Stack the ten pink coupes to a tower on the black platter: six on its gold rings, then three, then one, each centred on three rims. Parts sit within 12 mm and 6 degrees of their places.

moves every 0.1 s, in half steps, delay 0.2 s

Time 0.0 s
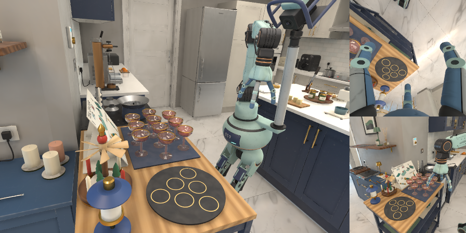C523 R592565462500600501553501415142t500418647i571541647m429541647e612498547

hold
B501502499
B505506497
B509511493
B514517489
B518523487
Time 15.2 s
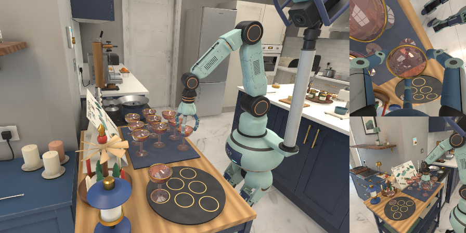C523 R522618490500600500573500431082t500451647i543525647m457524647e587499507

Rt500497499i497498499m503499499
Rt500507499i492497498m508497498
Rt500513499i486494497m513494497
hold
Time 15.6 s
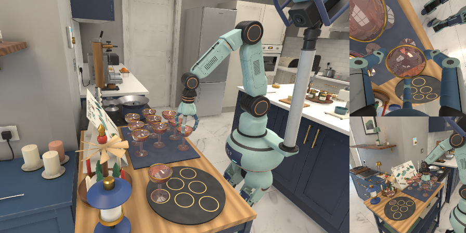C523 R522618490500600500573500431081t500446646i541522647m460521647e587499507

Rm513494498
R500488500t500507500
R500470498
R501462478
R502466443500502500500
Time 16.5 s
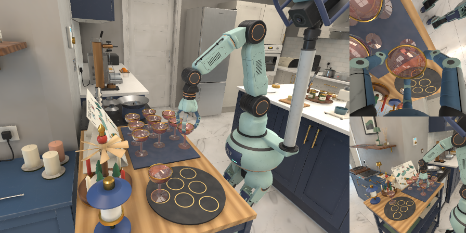C523 R522610476500600501571501430078t500448647i540521646m460521646e588499504

R502498391498510500500
R502498391498510500500
R501498393498510500500m514495498
R499500393498510500500
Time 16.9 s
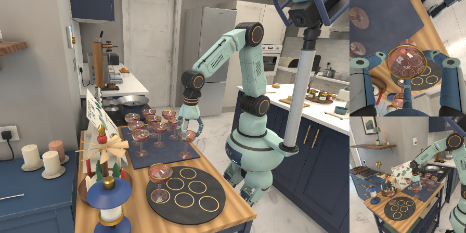C523 R522609453500600501566501425078t500448647i540521646m460521646e583502495

R499500393498510500500
R499502395498508500500
R497504392498508500500
R495506392498508500500
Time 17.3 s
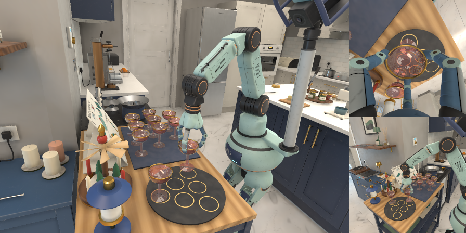C523 R522609429500600501560501420078t500449647i540521646m461522647e577509483

R496508400498508500500
R495510412
R493510428498502501500
R492508447
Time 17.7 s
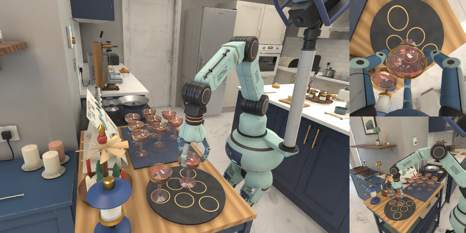C523 R522611407501600501555501417078t500449647i540521646m461522647e572519469

R495504470
R497502487
Ri486495498
hold
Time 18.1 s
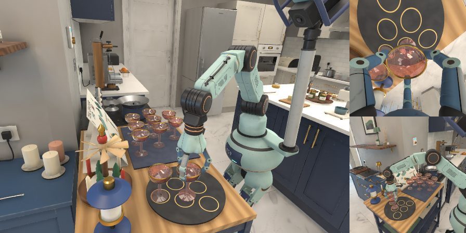C523 R520613397500600500555500416078t500449647i540521646m461522647e570524464

hold
hold
R496508501
R489516502
R489518502
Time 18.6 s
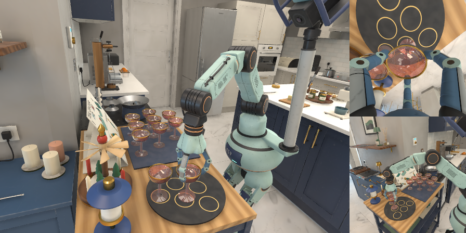C523 R520613397500600500555500416078t500449647i540522646m461522647e570525464

R494516501
R500514502
R501510502
hold
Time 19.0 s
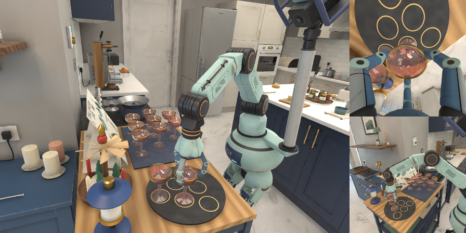C523 R518617397500600500555500417078t500449647i540522646m461522647e569526463

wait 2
R500500500t500503500i493497499m507497499
Rt500499500i500500501m500500501
Rt500498500i502501500m498501500
Rt500496500i503502500m497502500
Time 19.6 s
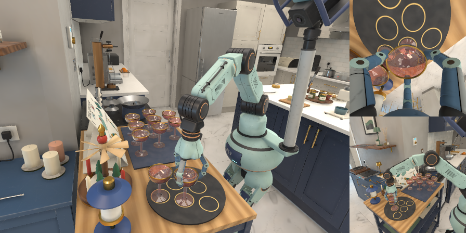C523 R519618397500600500555500417080t500448647i541522647m460522647e569526463

Rt500490500i511507499m489507499
Rt500492500i511507500m489507500
Rt500496500i508505500m492506500
Ri503502500
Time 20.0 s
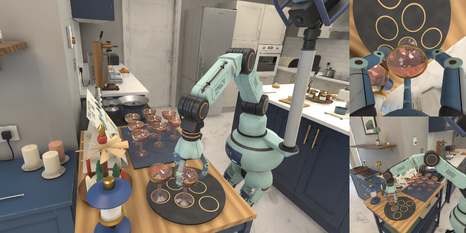C523 R519618397500600500555500417098t500440647i549527647m452527647e569526463

Rt500501500i500501500
Rt500501500
R500490500
R500472500
R490460514
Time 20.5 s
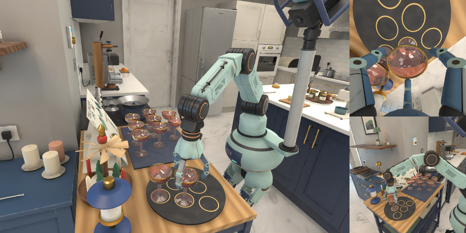C523 R518617397500600500555500417103t500440647i552530647m449530647e569526463

R475460543500498500500
R461470569500496500500
R453486583500492500500
R449494591502490500500
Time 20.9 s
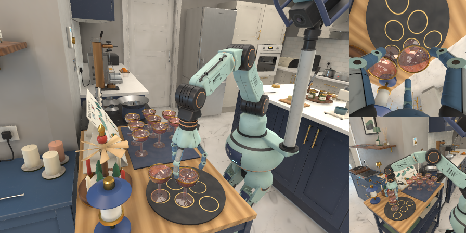C523 R514609406500600500556500417103t500440647i552530647m449530647e569521469

R447496590502488500500
R447496590500486500500
R444498593500486500500
R443498589502486500500
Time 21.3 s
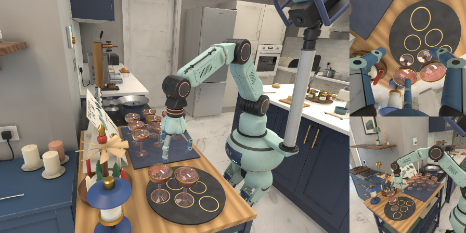C523 R502608425500600500564500423103t500440647i552530647m449530647e566517479

R444500585502486500500
R441500589502488500500
R440500586502488500500
R436502585501486502500
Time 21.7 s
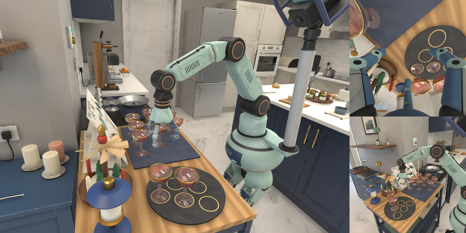C523 R490608445500600500571500430103t500440647i552530647m449530647e561517487

R433506582500488502500
R436510577500492500500
R443512564502494500500
R453512548
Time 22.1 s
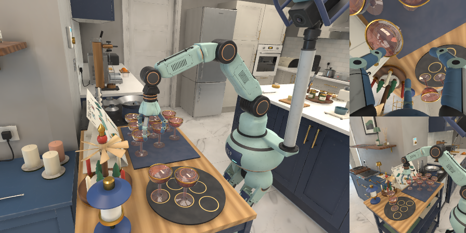C523 R476609463500600499577499436103t500440647i552530647m449530647e554521493

R465510535
R478508523
hold
hold
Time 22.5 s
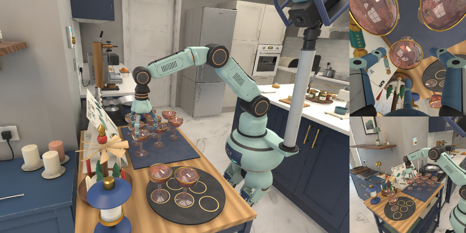C523 R467612472500600500578500437103t500440647i552530647m449530647e549526495

hold
hold
hold
R500510498
R502520499
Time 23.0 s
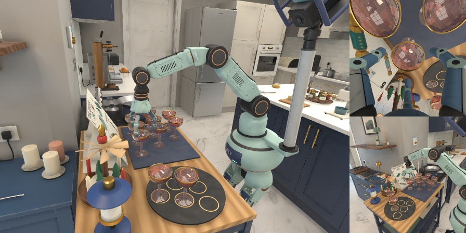C523 R467611472500600500578500437103t500440647i552530647m449530647e549526495

R502524499
R502522499
R502518499
R500514500
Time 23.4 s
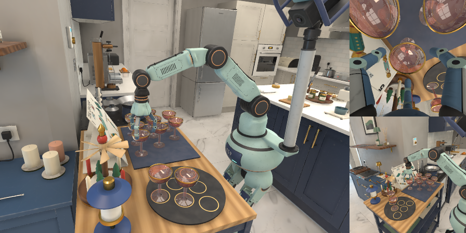C523 R468616471500600500578500437103t500440647i552530647m449530647e548527495

R500508500
hold
R500500500
hold
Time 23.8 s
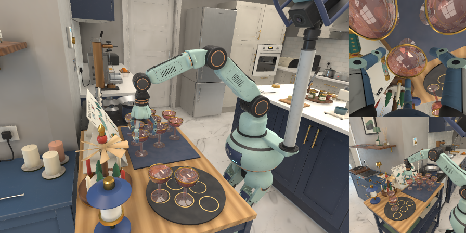C523 R468618471500600500578500437103t500440647i552530647m449530647e548527495

Rt500506500i495497500m504497500
Rt500512500i490494500m510494500
Ri490494500
Rt500508500i490494500m510494500
Rt500492500i490494500m510494500
Rt500494500i498499500m502499500
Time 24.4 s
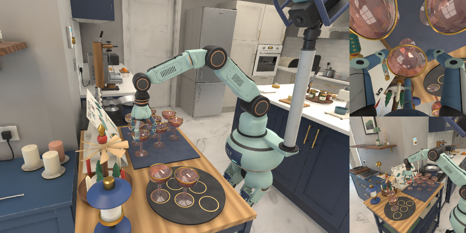C523 R468618471500600500578500437083t500450647i543525647m457525647e548527495

Rt500501500i494497499m505498499
Rt500509499i488494497m511495497
Rt500510499i486493497m513493497
hold
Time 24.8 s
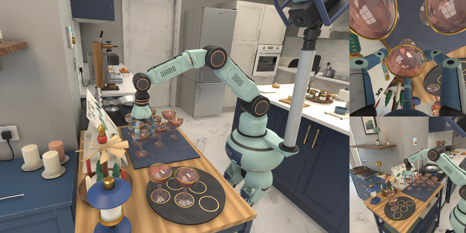C523 R468618471500600500578500437080t500447647i540522647m460522647e548527495

R500496500
R500480500
R505464495
R523462475
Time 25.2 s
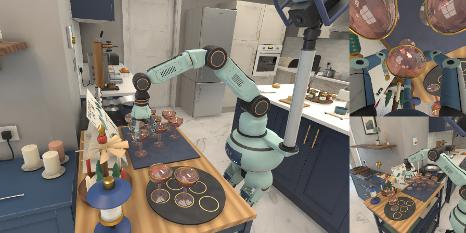C523 R468616471500600500578500437078t500448646i539522646m461522646e548527495

R545468451
R559482434
R565494427
R566500423
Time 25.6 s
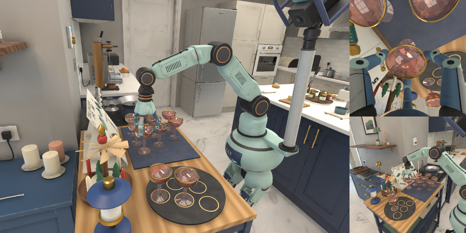C523 R476610462500600501578501437078t500448646i539522646m461522646e554521492

R569502420
R567502420
R565502421
R565504421
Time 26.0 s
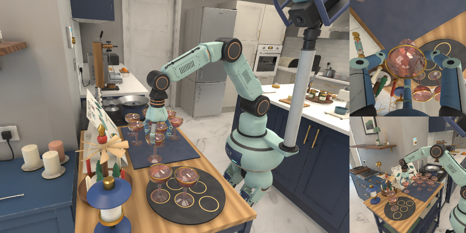C523 R491610445499600501578501437078t500448646i539522646m461522646e562517486

R560506424
R554506431
R547506442m513495498
R536506455
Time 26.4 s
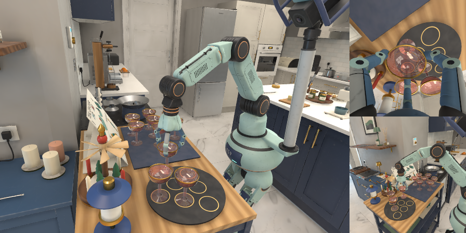C523 R504612428499600501578501437078t500448646i539522646m461522646e567516480

R524504471
R512502484
hold
hold
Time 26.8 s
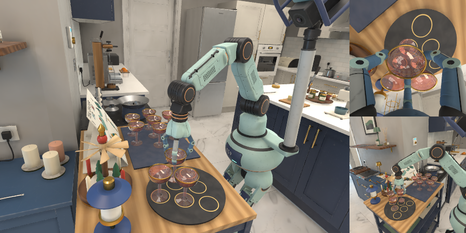C523 R510613421499600501578501437078t500448646i539522646m461522646e569517477

R500498500498500500500
R500498500
hold
hold
